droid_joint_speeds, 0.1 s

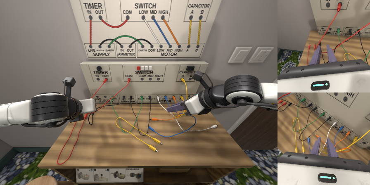R joints 106 64 -101 127 -104 54 -146, 493 -160 995, 53 37 -77, 58 -82 1, 27. L joints 87 59 -84 137 -135 94 -89, 490 254 990, 69 18 -70, 27 -96 2, 25. Torso joints 337. Base. Head 1 35. Camera 158 1 1323, 82 1 -57, 2 -100 0

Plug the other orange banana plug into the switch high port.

[-0.27, -0.01, -0.08, -0.10, 0.29, -0.40, -0.91, 0.79, -0.03, 0.09, -0.03, 0.01, -0.04, -0.05, -0.01, 0.79, 0.000, 0.000, 0.000, 0.00, 0.00, 0.00]
